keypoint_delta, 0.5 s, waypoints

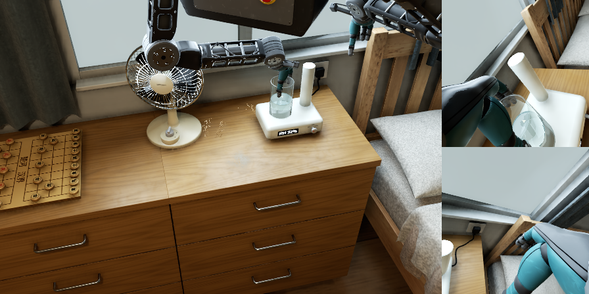R 422 729 1343, 0 100 0, 45 0 90, 96, tips 15 -12 123, 21 106 124, 4 106 125, -13 107 122. L 197 899 1358, 0 100 0, -41 0 -91, 75, tips 15 -1 124, 21 -91 126, 4 -93 125, -13 -88 121. Base. Camera 1078, -2 66 76, 100 3 0

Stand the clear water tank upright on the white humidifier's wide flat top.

R500500500t500500500 L500502500495500488506500512t500510499i500490499m500490500r500487500
